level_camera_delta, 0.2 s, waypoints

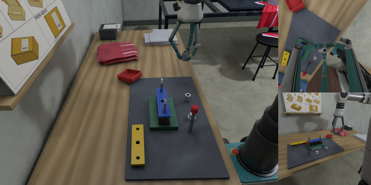R 166 370 655, -1 100 -1, 100 1 -1, 17, tips 0 -16 198, 13 7 199, -12 7 199. Camera 542, -2 64 77, 100 4 0

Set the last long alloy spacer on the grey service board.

R512570511500500500486t500505499i492496498m508495497
